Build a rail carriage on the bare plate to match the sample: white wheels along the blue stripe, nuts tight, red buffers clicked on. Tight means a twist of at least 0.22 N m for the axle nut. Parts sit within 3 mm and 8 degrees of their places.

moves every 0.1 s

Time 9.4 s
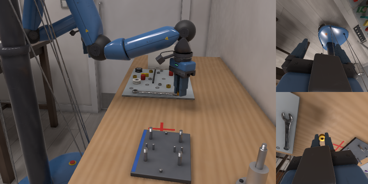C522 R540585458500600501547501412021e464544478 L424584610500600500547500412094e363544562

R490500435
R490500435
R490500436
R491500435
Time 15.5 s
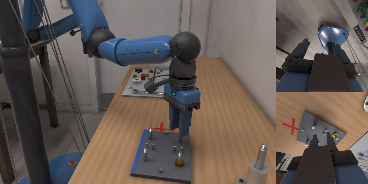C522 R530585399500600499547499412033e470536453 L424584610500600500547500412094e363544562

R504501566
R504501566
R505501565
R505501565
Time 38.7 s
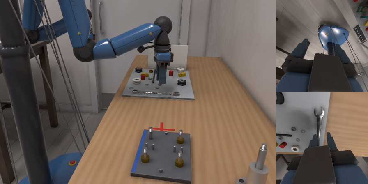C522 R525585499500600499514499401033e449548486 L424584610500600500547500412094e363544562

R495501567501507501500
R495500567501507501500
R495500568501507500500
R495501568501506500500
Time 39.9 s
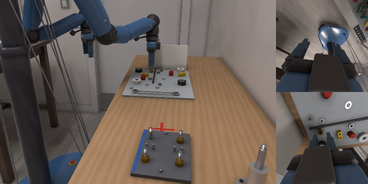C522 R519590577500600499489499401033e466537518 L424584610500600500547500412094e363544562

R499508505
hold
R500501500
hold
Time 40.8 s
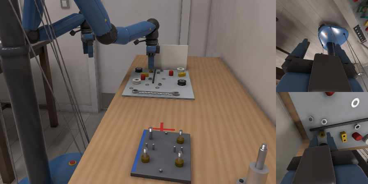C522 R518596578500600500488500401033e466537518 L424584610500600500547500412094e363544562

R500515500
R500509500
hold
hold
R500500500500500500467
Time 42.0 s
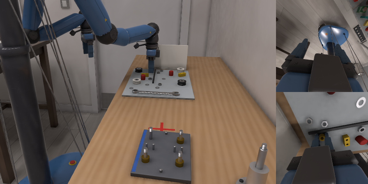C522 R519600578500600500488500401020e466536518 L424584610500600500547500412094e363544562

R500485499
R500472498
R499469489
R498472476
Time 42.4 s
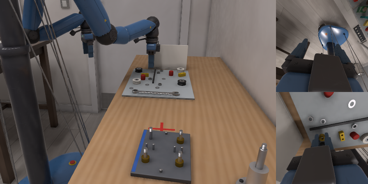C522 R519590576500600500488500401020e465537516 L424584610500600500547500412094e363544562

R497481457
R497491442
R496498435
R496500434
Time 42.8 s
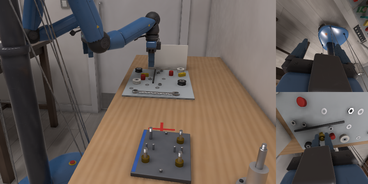C522 R518585556500600501488501401020e458544502 L424584610500600500547500412094e363544562

R496501434
R496501434
R496501434
R497501434
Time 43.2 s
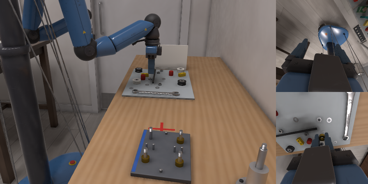C522 R516585524500600501488501401020e447548490 L424584610500600500547500412094e363544562

R497500433
R496500433
R496501434
R496501434
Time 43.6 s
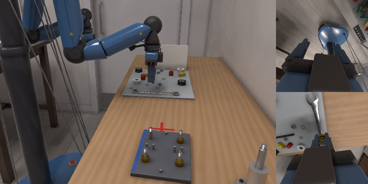C522 R515585494500600501488501401020e439549484 L424584610500600500547500412094e363544562

R496501433
R497500433
R497500434
R497501434
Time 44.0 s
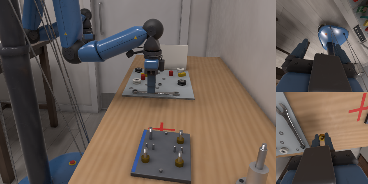C522 R514585465500600501488501401020e439549483 L424584610500600500547500412094e363544562

R496501433499500500500
R497500433
R497500434
R496500437
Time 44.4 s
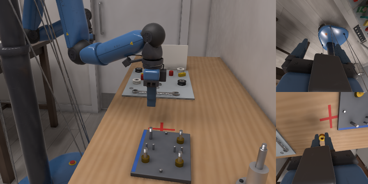C522 R512585436500600501488501401020e447548476 L424584610500600500547500412094e363544562

R497500445
R498501454
R498501463
R498501472
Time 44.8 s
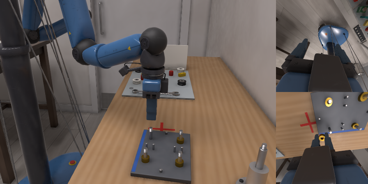C522 R511585415500600501488501401020e454545467 L424584610500600500547500412094e363544562

R499503481
R499504488
R499503493
R500502497
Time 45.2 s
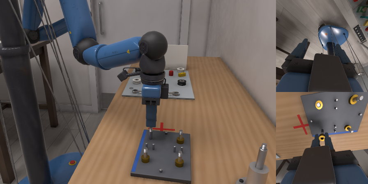C522 R511587409500600500488500401020e455544464 L424584610500600500547500412094e363544562

R500501499
hold
R500500500
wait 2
R499502500
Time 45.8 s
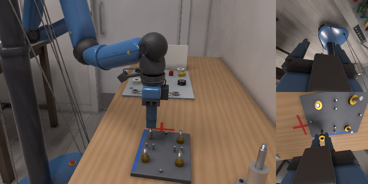C522 R511587409500600500488500401020e456544464 L424584610500600500547500412094e363544562

R499503500
R499503500
R500503500
R500503500
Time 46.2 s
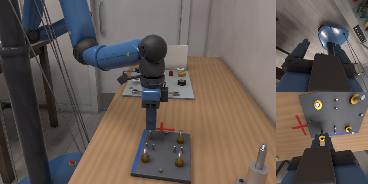C522 R511589409500600500488500401020e455544464 L424584610500600500547500412094e363544562

R500503500
R500503500
R500503500
hold
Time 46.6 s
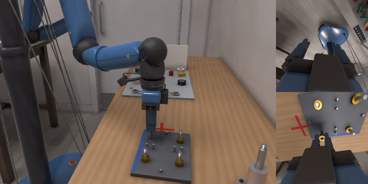C522 R511590409500600500488500401020e455544464 L424584610500600500547500412094e363544562

hold
hold
R500504500
R500509500
R499514501
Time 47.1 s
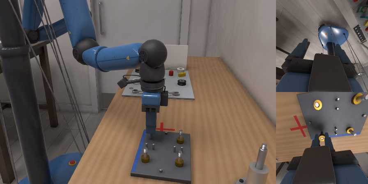C522 R511592409500600500488500401020e455544464 L424584610500600500547500412094e363544562

R500517500
R500515500
R500510500
R500505500
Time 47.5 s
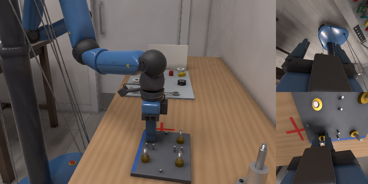C522 R511599409500600500488500401020e454545465 L424584610500600500547500412094e363544562

hold
hold
R500500500500500500513
hold
hold
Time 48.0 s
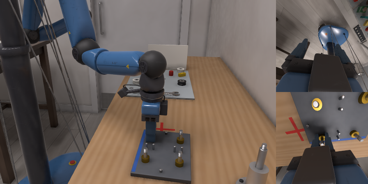C522 R511599409500600500488500401026e454545465 L424584610500600500547500412094e363544562

hold
hold
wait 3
R500493500
R500486500500500500520
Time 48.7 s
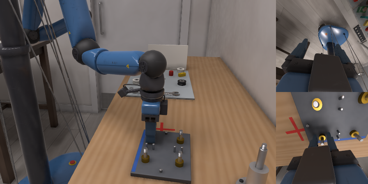C522 R511598409500600500488500401033e454545465 L424584610500600500547500412094e363544562

R500477500
R499471503
R498475516
R497484533
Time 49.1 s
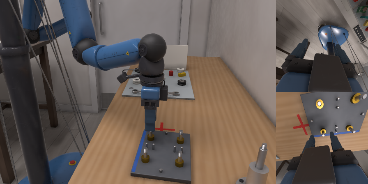C522 R511588410500600500488500401053e454545466 L424584610500600500547500412094e363544562

R496492549
R495497559
R494500565
R493501566
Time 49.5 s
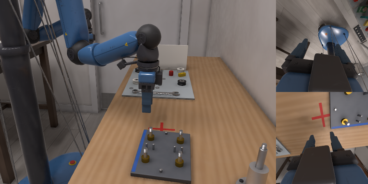C522 R508585436500600499488499401053e444548478 L424584610500600500547500412094e363544562

R493501565
R494501565
R494501566
R494500566
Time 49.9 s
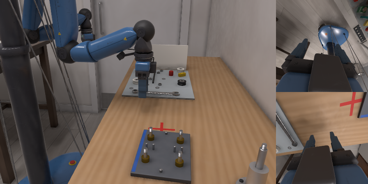C522 R505585465500600499488499401053e431549485 L424584610500600500547500412094e363544562

R494500566
R494501565
R494501565
R494501566
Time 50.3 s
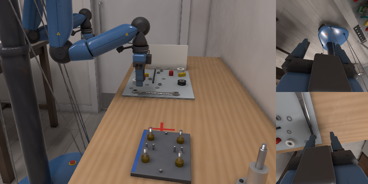C522 R503585494500600499488499401053e427548483 L424584610500600500547500412094e363544562

R494501566
R494501565
R495504560
R495509553
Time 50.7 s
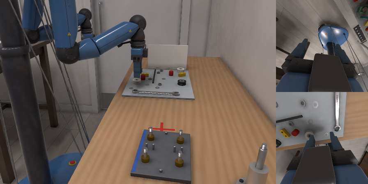C522 R500585519500600499488499401053e434549483 L424584610500600500547500412094e363544562

R496513538
R498514523
R499511511
R500507504
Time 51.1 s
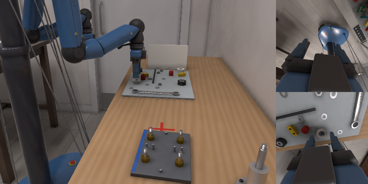C522 R499591534500600499488499401053e437549485 L424584610500600500547500412094e363544562

R500504501
hold
hold
hold
hold
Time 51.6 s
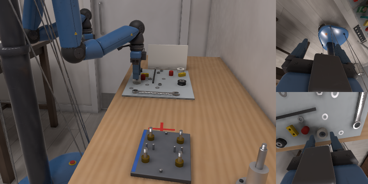C522 R499592534500600500488500401053e437549485 L424584610500600500547500412094e363544562

R500507500
R500514499
R500516499
R500515500
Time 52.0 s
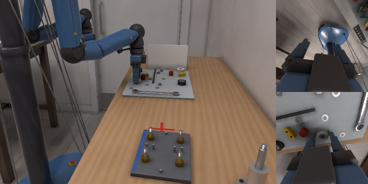C522 R499597534500600500488500401053e437549485 L424584610500600500547500412094e363544562

R500509500
hold
hold
R499500500500500500460
R499500500500500500460
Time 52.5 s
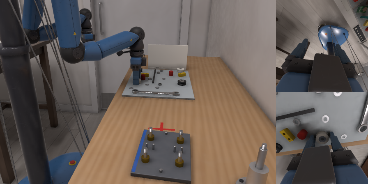C522 R499600534500600500488500401053e436549485 L424584610500600500547500412094e363544562

R500499500500500500460
hold
R500500500500500500460
R500500500500500500490
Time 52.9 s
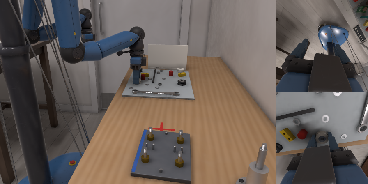C522 R499599534500600500488500401041e436549485 L424584610500600500547500412094e363544562

R500500500500500500490
R500500500500500500490
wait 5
R500486500
R500472498
R500468489
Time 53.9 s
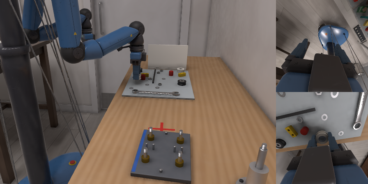C522 R499591533500600500488500401041e437549485 L424584610500600500547500412094e363544562

R501471477
R502481459
R502491444
R503497437
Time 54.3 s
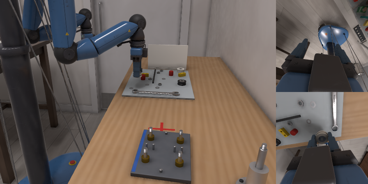C522 R500584513500600501488501401041e431549482 L424584610500600500547500412094e363544562

R503499435
R503500435
R503501435
R506501434
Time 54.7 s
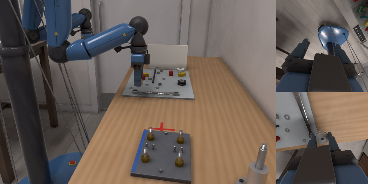C522 R501584484500600501488501401041e425548483 L424584610500600500547500412094e363544562

R507500434
R504500435
R500501435
R500501435
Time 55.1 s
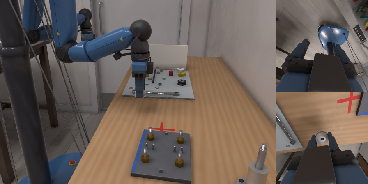C522 R503584456500600501488501401041e431549486 L424584610500600500547500412094e363544562

R501500435
R503499434
R503500434
R503500434
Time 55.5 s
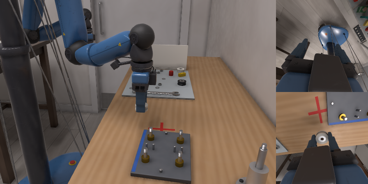C522 R504584427500600501488501401041e444548477 L424584610500600500547500412094e363544562

R503500434
R503500436
R503500439
R503499447
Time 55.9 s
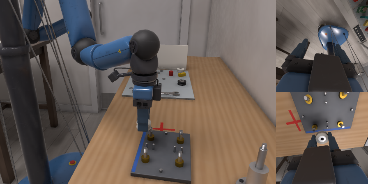C522 R505585403500600501488501401041e455544461 L424584610500600500547500412094e363544562

R502500456
R502501466
R502501474
R501502482
